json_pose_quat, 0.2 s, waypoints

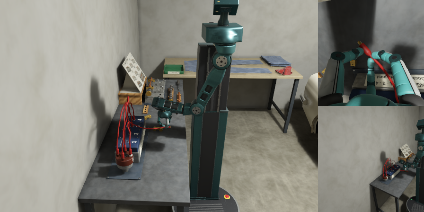R -111 -309 95, -9 6 -99, 76 -63 -11, 18, tips 0 -30 153, 9 5 149, -9 5 149. Base. Camera 1525 -385 1069, -90 2 -44, 2 100 -1
{"arm": {"position": [-0.111, -0.309, 0.095], "rotation": [0.048, -0.904, -0.425, 0.030], "gripper": 0.018, "thumb": [0.000, -0.030, 0.153], "index": [0.009, 0.005, 0.149], "middle": [-0.009, 0.005, 0.149]}, "base": [0.000, 0.000, 0.000]}

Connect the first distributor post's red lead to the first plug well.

{"arm": {"position": [-0.080, -0.337, 0.102], "rotation": [-0.059, -0.902, -0.428, -0.021], "thumb": [0.000, -0.031, 0.152], "index": [-0.009, -0.005, 0.136], "middle": [0.009, -0.006, 0.135]}}
